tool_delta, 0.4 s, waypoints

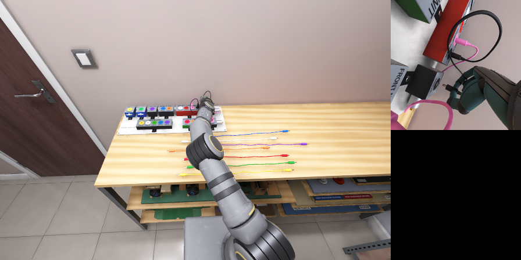R 90 559 752, 62 47 62, -68 -7 73, 1, tips 15 29 90, 16 48 92, 6 38 53. Base. Camera 644, 0 73 68, 100 0 0

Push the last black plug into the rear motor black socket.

R501499502500500500499t501508496i501493496m500500500 B500500500
